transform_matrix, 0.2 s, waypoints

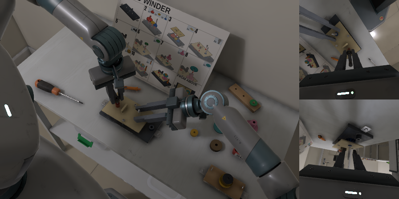R 433 46 67, -37 78 -50, -90 -43 0, 30. L 432 138 90, 0 0 -100, -87 49 0, 21. Base. Camera 79 -203 850, 46 27 -85, 55 -84 3
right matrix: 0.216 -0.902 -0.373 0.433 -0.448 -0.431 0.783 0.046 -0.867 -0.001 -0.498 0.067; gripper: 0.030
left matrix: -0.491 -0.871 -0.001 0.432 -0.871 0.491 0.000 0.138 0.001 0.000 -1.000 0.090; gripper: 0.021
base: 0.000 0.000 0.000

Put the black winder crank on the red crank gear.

right matrix: 0.215 -0.903 -0.373 0.433 -0.450 -0.430 0.783 0.046 -0.867 -0.001 -0.499 0.066
left matrix: -0.492 -0.871 0.000 0.433 -0.871 0.492 0.000 0.138 0.000 0.000 -1.000 0.086; gripper: 0.000
